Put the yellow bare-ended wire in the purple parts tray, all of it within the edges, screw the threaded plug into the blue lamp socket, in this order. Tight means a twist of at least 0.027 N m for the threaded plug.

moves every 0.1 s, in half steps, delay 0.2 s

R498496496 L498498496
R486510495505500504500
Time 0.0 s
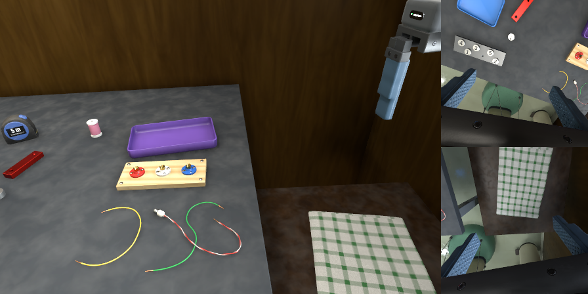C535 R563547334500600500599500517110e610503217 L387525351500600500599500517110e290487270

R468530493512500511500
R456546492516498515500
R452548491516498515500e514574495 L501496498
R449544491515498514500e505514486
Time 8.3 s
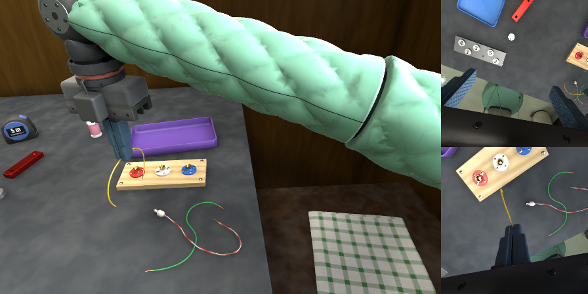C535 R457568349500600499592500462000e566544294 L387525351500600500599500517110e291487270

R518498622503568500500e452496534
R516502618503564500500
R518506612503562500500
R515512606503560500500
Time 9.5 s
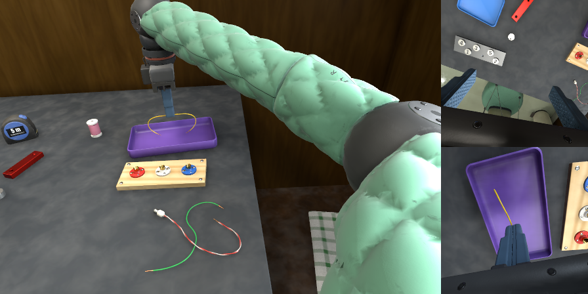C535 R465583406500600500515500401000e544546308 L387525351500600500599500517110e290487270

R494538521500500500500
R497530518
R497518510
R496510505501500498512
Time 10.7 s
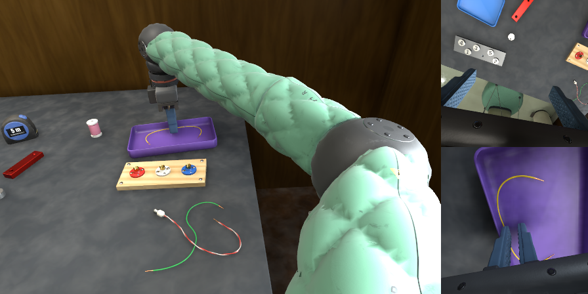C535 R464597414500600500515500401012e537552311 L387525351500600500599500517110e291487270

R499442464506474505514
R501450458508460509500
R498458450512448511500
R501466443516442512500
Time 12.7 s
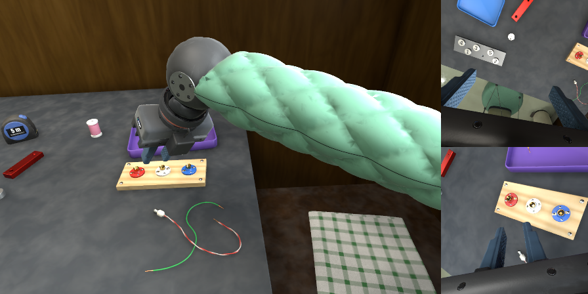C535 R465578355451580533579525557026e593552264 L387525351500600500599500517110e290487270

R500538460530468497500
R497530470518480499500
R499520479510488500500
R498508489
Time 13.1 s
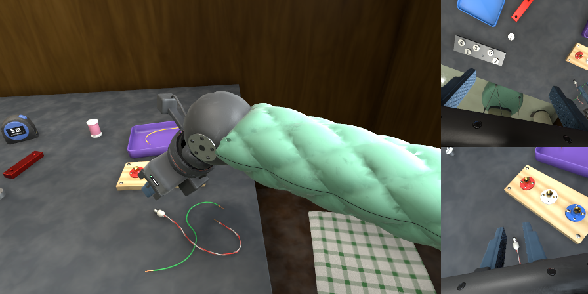C535 R465586345442572538558504581026e600553252 L387525351500600500599500517110e290487270

R499502494501500498500
hold
hold
hold
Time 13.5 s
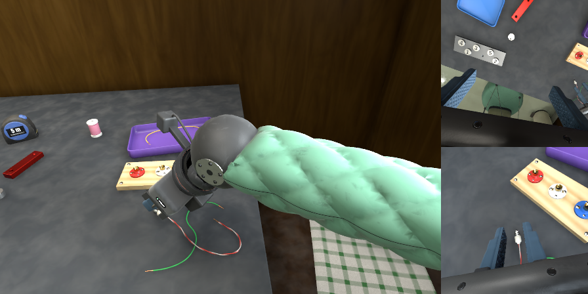C535 R465590343440571538554500584026e602554250 L387525351500600500599500517110e290487270

hold
R498514499500494500500
R497530500500490500500
R497530500500492500500
R498520499
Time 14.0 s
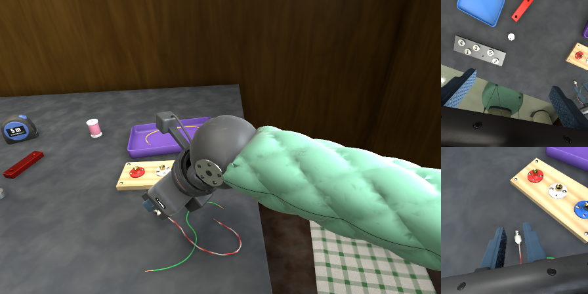C535 R465591343440571538553500585026e602554250 L387525351500600500599500517110e291487270

R498512499
R498506499
hold
hold
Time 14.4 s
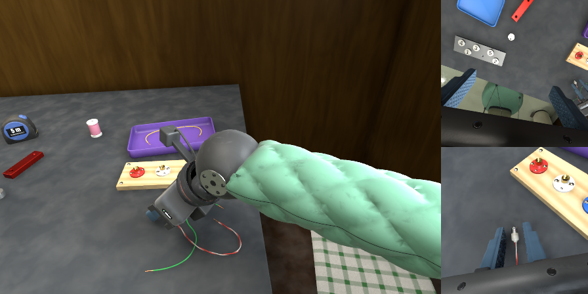C535 R465596343439571535550500587026e601556250 L387525351500600500599500517110e290487270

R498496496500500500474
hold
R498496499
hold
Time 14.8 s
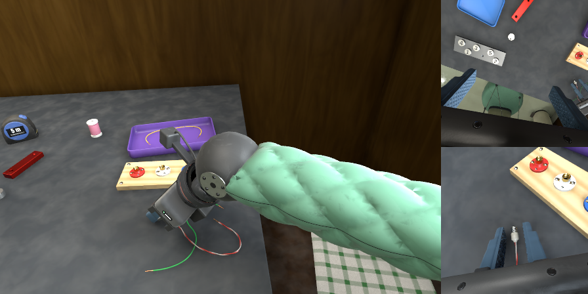C535 R465597343439571535550500587026e601556250 L387525351500600500599500517110e290487270

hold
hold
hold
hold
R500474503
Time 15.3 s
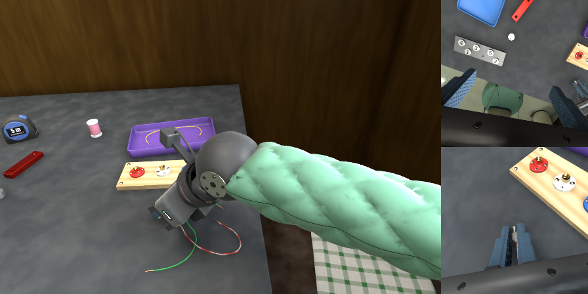C535 R465597343439571535550500587009e601556250 L387525351500600500599500517110e290487270

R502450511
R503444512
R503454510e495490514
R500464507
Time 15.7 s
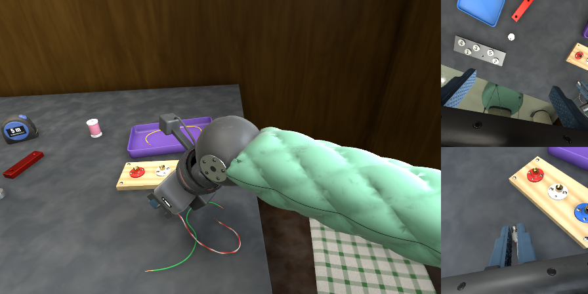C535 R466591345439571535550500587010e601555250 L387525351500600500599500517110e290487270

R499474504
hold
hold
hold
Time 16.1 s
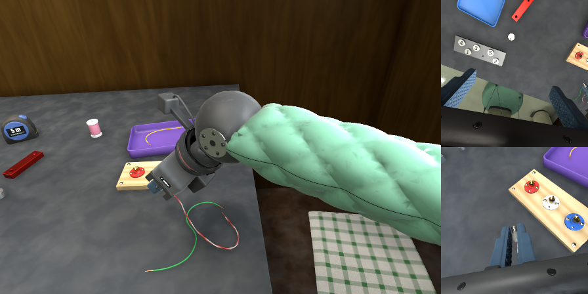C535 R466584347439571535550500587009e601553252 L387525351500600500599500517110e291487270

R503494502518484486500
R508492509535468471500
R512490511539462465500
R510490510538464466500
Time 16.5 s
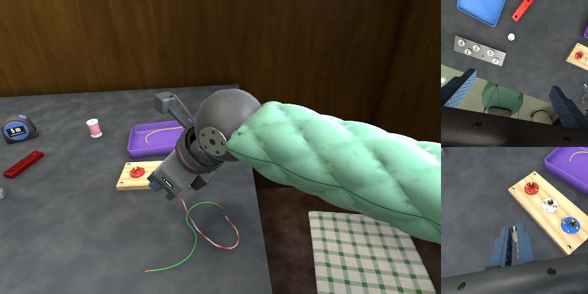C535 R467584347441572537542489590009e601552252 L387525351500600500599500517110e291487270

R510490510539464465500
R510490510539464465500
R512488511538462463500
R512488511536462462500
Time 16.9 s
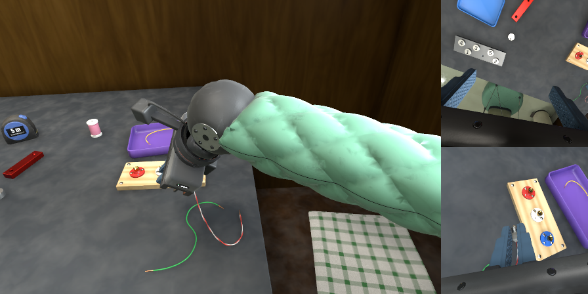C535 R469583350449574543510456589009e600552253 L387525351500600500599500517110e291487270

R510490510533462463500
R510494510535462461500
R512496511533462460500e493496512
R513498510531462459500e493492512
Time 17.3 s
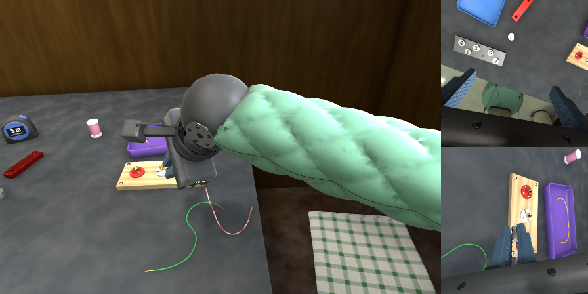C535 R472581353456575549471437572009e599551254 L387525351500600500599500517110e291487270

R510500510531462459500
R510504510530462457500
R510504510527464458500
R510506510525464457500
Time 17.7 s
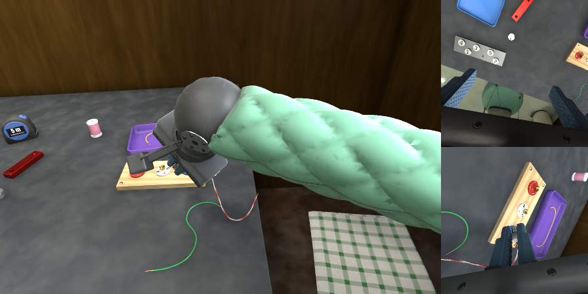C535 R475582356464575555434438542009e599549255 L387525351500600500599500517110e290487270

R508504509525464457500
R508504509525462454500
R510506510525462454500
R510504510521466456500
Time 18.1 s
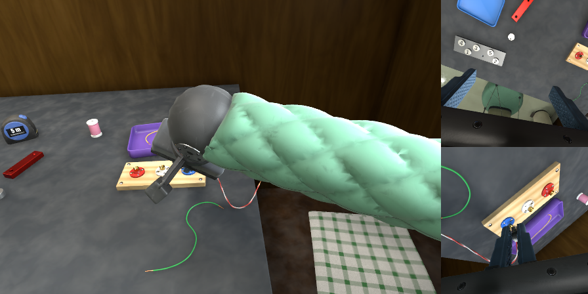C535 R477584358473574561409459510009e598549257 L387525351500600500599500517110e290487270

R508504506517470461500
R506502505515474467500
R505500504514480475500
R502498501509488484500
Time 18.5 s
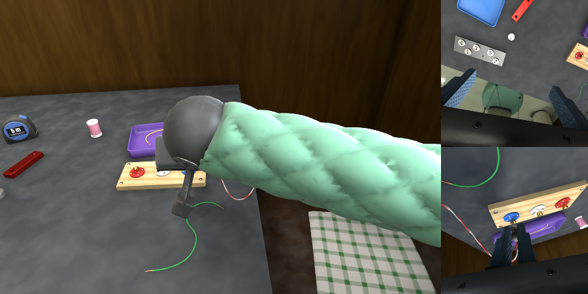C535 R479585361480572566402489482009e598548258 L387525351500600500599500517110e290487270

R500498500503494492500
hold
hold
hold
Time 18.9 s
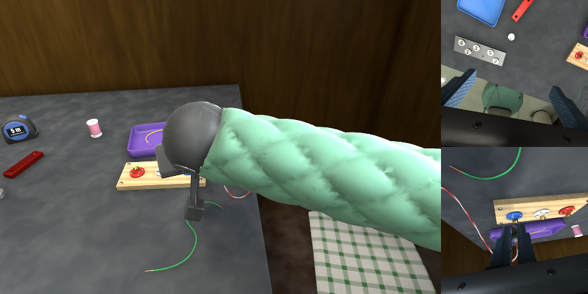C535 R480586361481571568404500474009e598548258 L387525351500600500599500517110e290487270

hold
hold
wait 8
R494500515
R489506532e477508533
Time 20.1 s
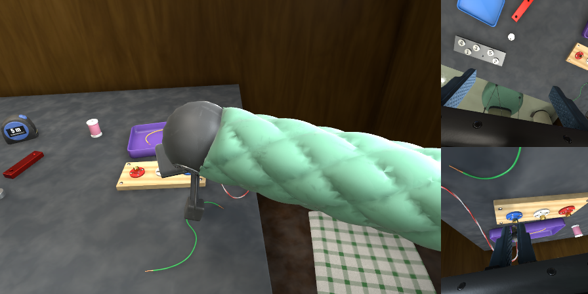C535 R480586361481571568404500474009e598548258 L387525351500600500599500517110e290487270

R487508533e477508533
R492506524e485504523
R495504514e491506516
R496500505
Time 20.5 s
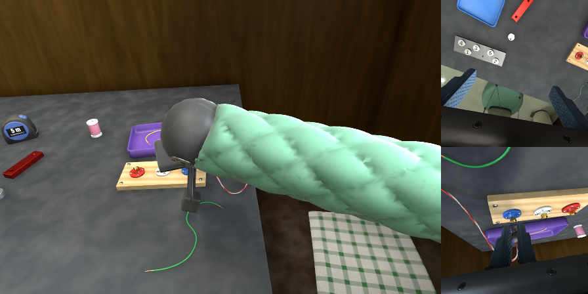C535 R478588367481571568404500474009e595549262 L387525351500600500599500517110e291487270

hold
hold
hold
hold
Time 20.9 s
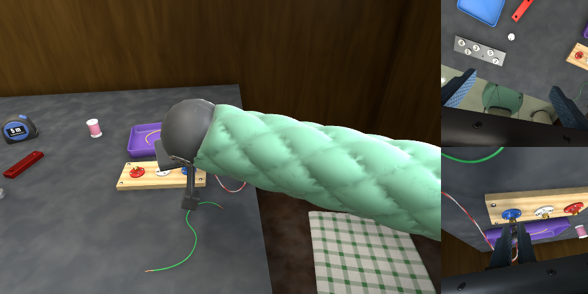C535 R478589369481571568404500474009e594549263 L387525351500600500599500517110e291487270

hold
R498498499
R500500500
R500504500
R501504498
R500504497
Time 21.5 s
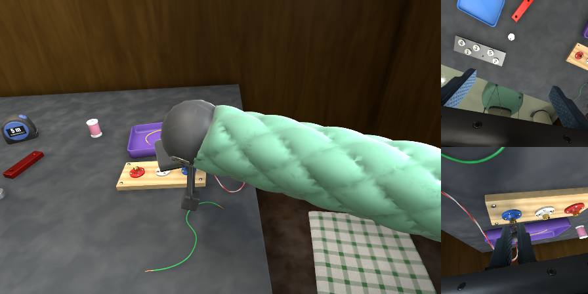C535 R478589369481571568404500474009e594549263 L387525351500600500599500517110e291487270

hold
R498500499
R498500499
hold
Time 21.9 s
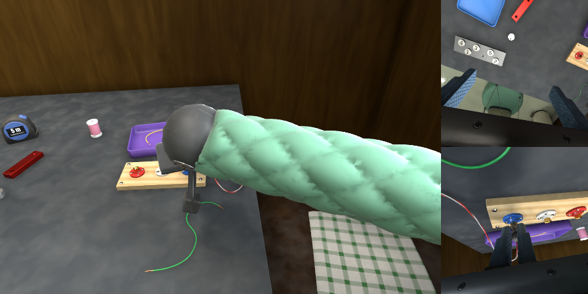C535 R478591369481571568404500474009e594550263 L387525351500600500599500517110e291487270

hold
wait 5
R498496499500520500500
R498498499500542500500
R496498499500556500500
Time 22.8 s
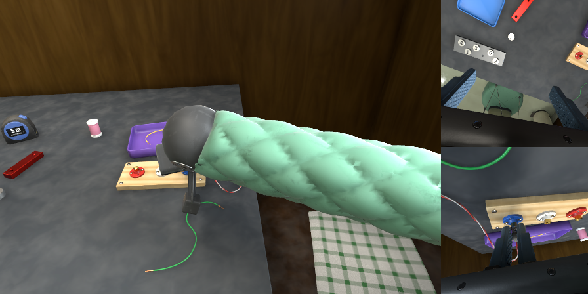C535 R478591369481571568404500474009e594550263 L387525351500600500599500517110e291487270

R496498499502562501500
R496494499502558501500 L500498497
R496492499500548503500 L498496496
R498490499500530503500
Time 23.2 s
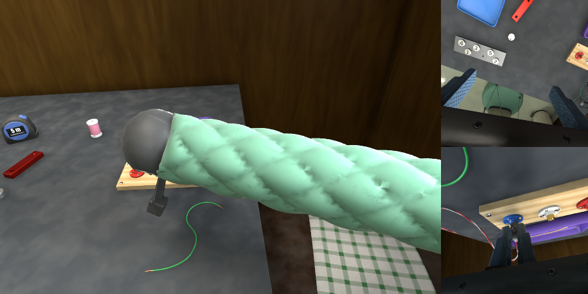C535 R477591369509571570401501511009e585554274 L387525351500600500599500517110e291487270

hold
L499496494
hold
R498496499500500500500
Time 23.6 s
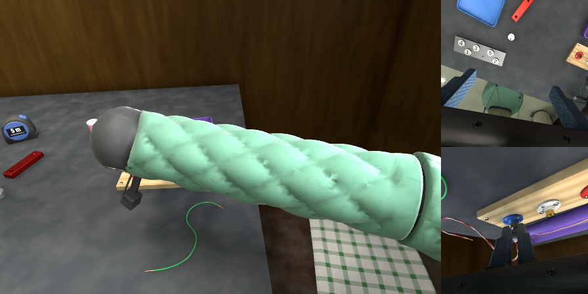C535 R477591369524571566406500533009e579556280 L387525351500600500599500517110e291487270

hold
hold
hold
L498498499
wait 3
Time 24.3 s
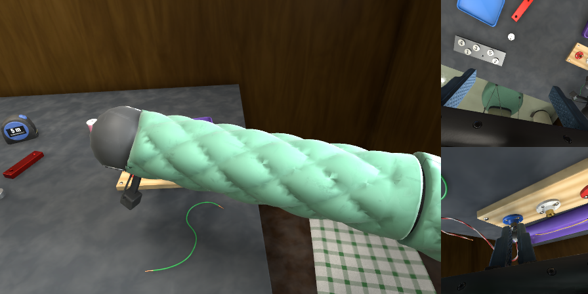C535 R477591369524571566406500534009e579556281 L387525351500600500599500517110e291487270

R498496499500500500510
hold
hold
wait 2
R500496497490492497500
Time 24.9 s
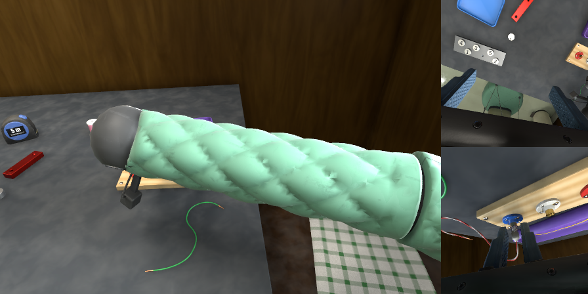C535 R477591369524571566406500534019e579556281 L387525351500600500599500517110e291487270

R500496497470476490500
R501492498457466487500
R500492500453462489500
R500494500452460494500
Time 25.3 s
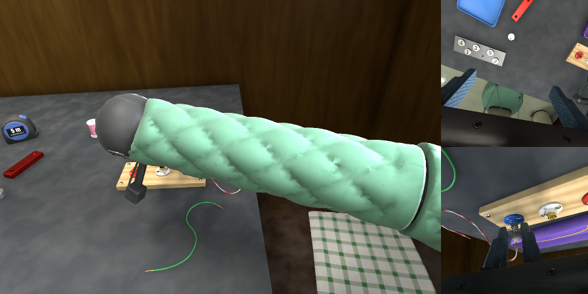C535 R478591369520579557403509522019e579554281 L387525351500600500599500517110e291487270

R498494499452458496500
R498494499456456499500
R498494499456454502500
R498496499456454505500
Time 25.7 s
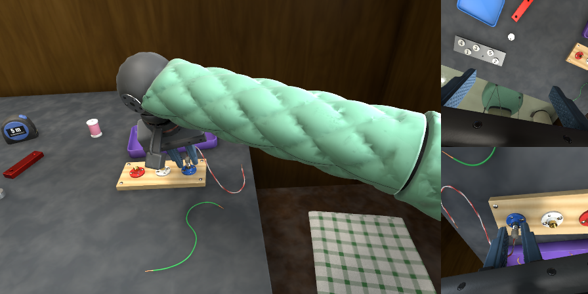C535 R478590370511594531402516487019e577550283 L387525351500600500599500517110e291487270

R497496500458454509489
R497496500471466508500
R498494499486484505500
L498496496
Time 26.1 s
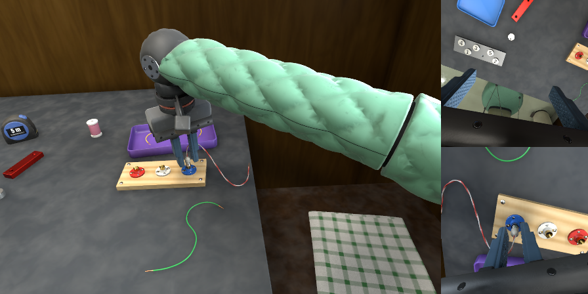C535 R478590370501600503412502453019e574549287 L387525351500600500599500517110e291487270

hold
hold
hold
R500496497501544498500e492500507
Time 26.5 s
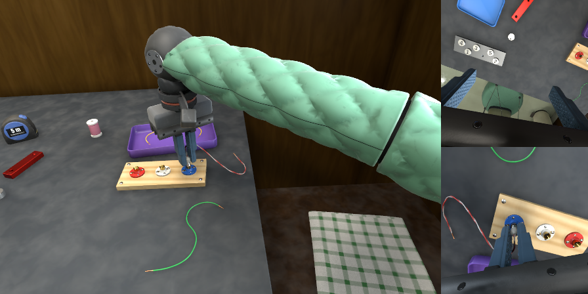C535 R477590370499600500414499449010e573549288 L387525351500600500599500517110e290487270

R500496497501590498500
R500496497500608500500
R500496497500606500500
R500496497500608500500e487508510
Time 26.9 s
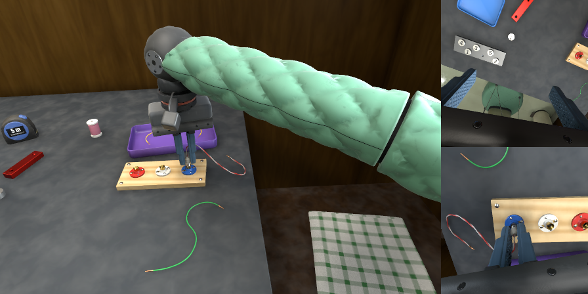C535 R477590370500600500401500489010e573549288 L387525351500600500599500517110e290487270

R498496499500608500500
R498496499500610500500
R498496499500608500500e487508510
R498496499500606500500
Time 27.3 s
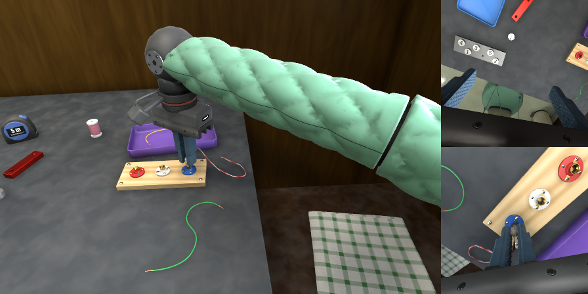C535 R478590370500600500423499564010e573550287 L387525351500600500599500517110e291487270

R498496499500608500500
R498496499500606500500e487510510
R498496499500608500500
R498496499500608500500e492504507
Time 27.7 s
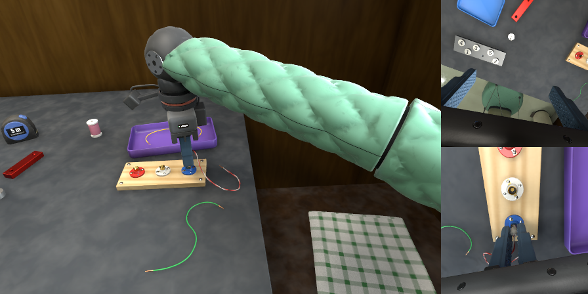C535 R478590370500600500492500600010e572552288 L387525351500600500599500517110e290487270

R498496499500608500500
R498496499500606500500
R498496499500608500500
R498496499500606500500
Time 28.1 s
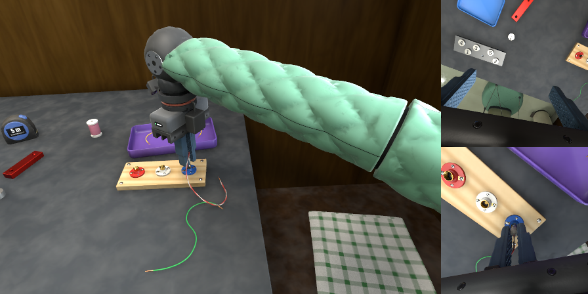C535 R478591370500600500566500575010e572552288 L387525351500600500599500517110e291487270

R500496500502608501500e490510507
R500496500503608500500
R500496500501608498500e488508509
R500496500500608500500
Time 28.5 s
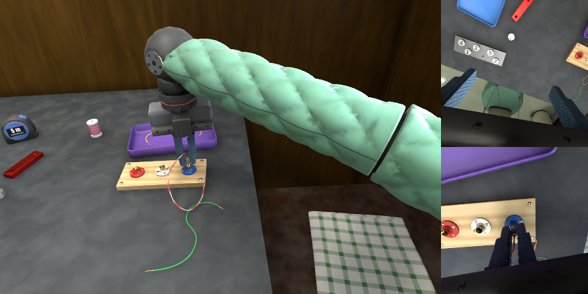C535 R478591370500600500600500505010e572554288 L387525351500600500599500517110e291487270

R500496500502606501500
R500496500502608501500e488508509
R500496500500606500500
R500496500501608498500
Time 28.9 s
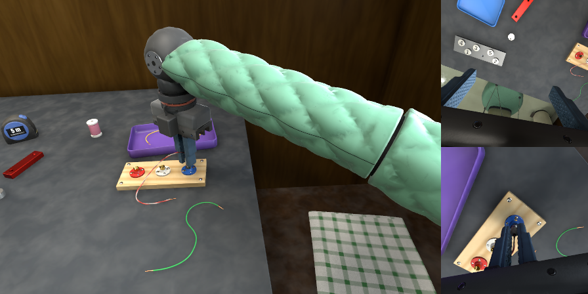C535 R477591370500600500573500432010e572556288 L387525351500600500599500517110e291487270

R500496500501610498500
R500496500500608500500e488508509
R500496500500592500508
R500496500501516498500
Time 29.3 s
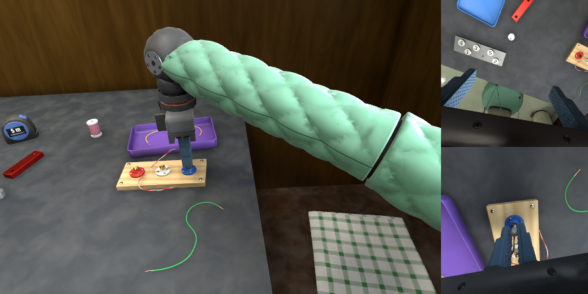C535 R477591370500600500501500400010e571557288 L387525351500600500599500517110e291487270

R501496498503434500500
R501496498503396500500e496492505
R498496499501388498500
R497494498500386500500
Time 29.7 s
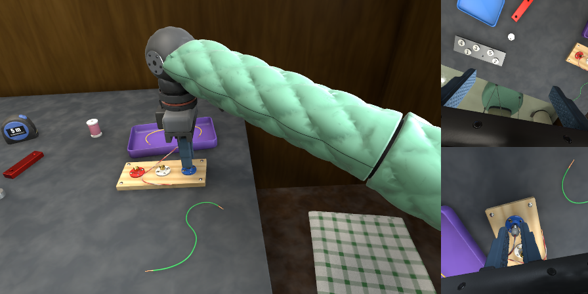C535 R478591370500600500506500400018e571557288 L387525351500600500599500517110e291487270

R497496498500388500500
R500496497500388500500e491496508
R500496497501388498500
R500496497501388498500
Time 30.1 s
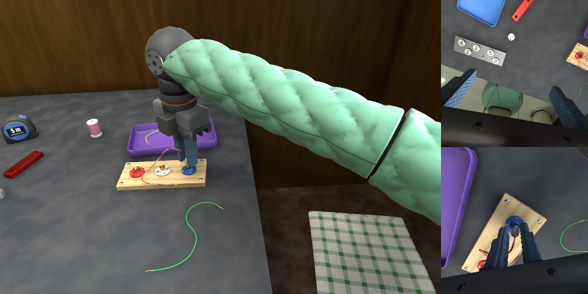C535 R478591370500600500578500438018e572556288 L387525351500600500599500517110e290487270

R497498498498390499500
R498496499498390499500e490496510
R498496499500388500500
R500496497500388500500
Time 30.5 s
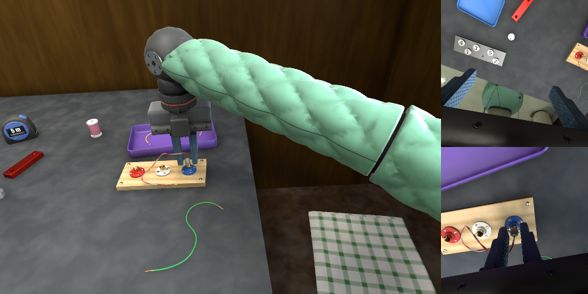C535 R477591370500600500599500516018e572554288 L387525351500600500599500517110e290487270

R500496497500388500500e491496508
R500496497500386500500
R498494499500386500500
R497498498500388500500
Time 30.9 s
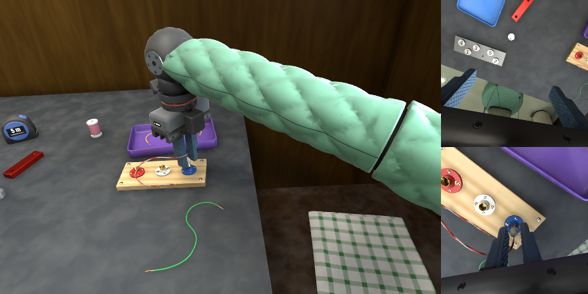C535 R478591370500600500554500584018e572552288 L387525351500600500599500517110e291487270

R498496499500388500500e491498508
R500496497500390500500
R500496497501388498500
R500496497502388501500e492498507
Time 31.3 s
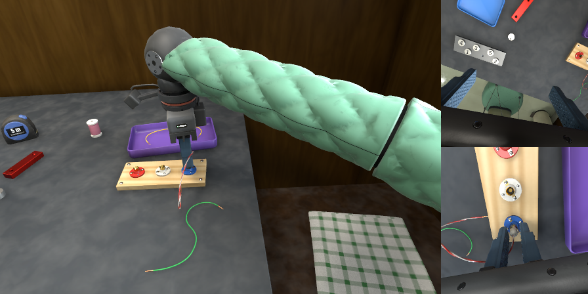C535 R478591370500600500475500597018e572552288 L387525351500600500599500517110e291487270

R498496499500388500500
R498494499500388500500
R497498498500388500500e491500508
R500496497500388500500
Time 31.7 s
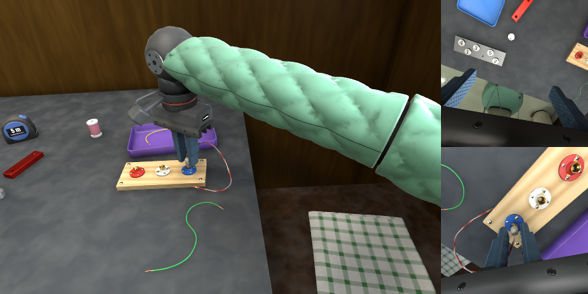C535 R478591370500600500411500546018e573550288 L387525351500600500599500517110e290487270

R500496497500394500500
R497496498502436501500
R497496498502476501500
hold
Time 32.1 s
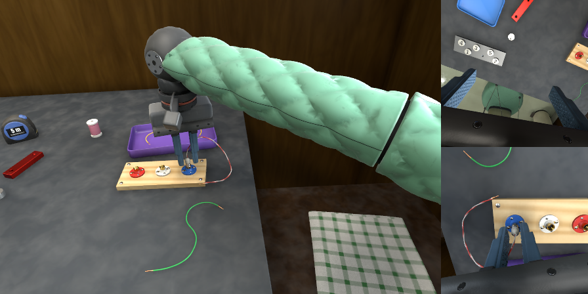C535 R478591370500600500404500471018e573549288 L387525351500600500599500517110e291487270

R500496497500500500491
hold
hold
hold
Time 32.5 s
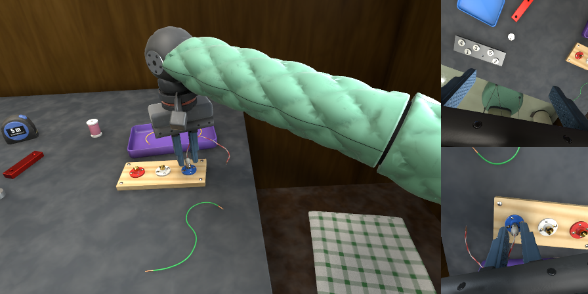C535 R478591370500600500406500467018e573550288 L387525351500600500599500517110e291487270

hold
hold
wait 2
R498498499501546498500e491498508
R498498499501594498500
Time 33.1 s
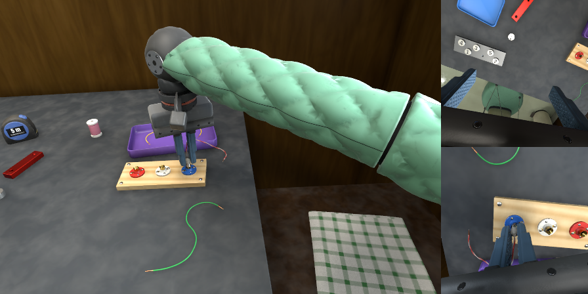C535 R477591370499600500406500467010e573550288 L387525351500600500599500517110e291487270

R498498499500612500500
R498498499500614500500
R498498499500612500500e488512509
R498498499500610500500
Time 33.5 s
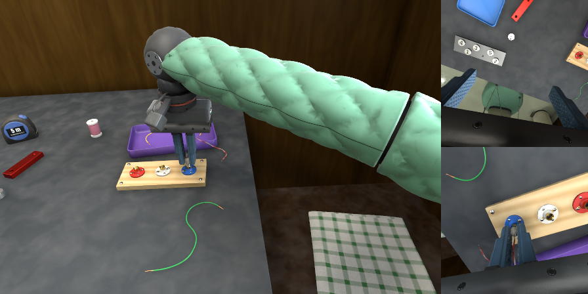C535 R478591370500600500402500520010e573550288 L387525351500600500599500517110e291487270

R498498499500612500500e492504507
R498498499500614500500
R498498499500614500500
R498498499500612500500
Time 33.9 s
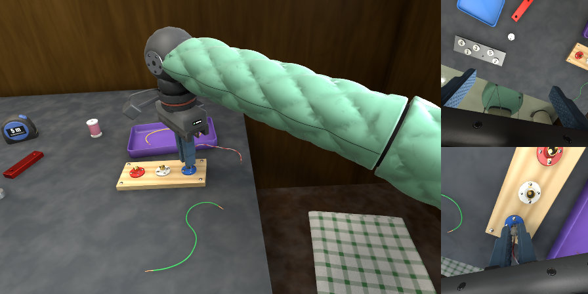C535 R478591370500600500448500586010e573550288 L387525351500600500599500517110e291487270

R498498499500612500500
R498498499500612500500e490510507
R498498499501614498500
R498498499501614498500
